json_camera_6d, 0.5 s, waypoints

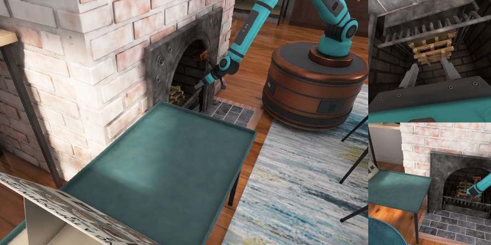R 88 -221 1497, -65 34 68, -47 52 -71, 60. Base. Camera 1100, 3 -80 -60
{"arm": {"position": [0.088, -0.221, 1.497], "rotation": [0.595, 0.783, 0.179, -0.471, 0.521, -0.712], "gripper": 0.060}, "base": [0.000, 0.000, 0.000]}

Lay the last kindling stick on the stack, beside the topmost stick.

{"arm": {"position": [0.196, -0.217, 1.481], "rotation": [0.601, 0.779, 0.178, -0.462, 0.521, -0.718], "gripper": 0.060}, "base": [0.000, 0.001, 0.000]}
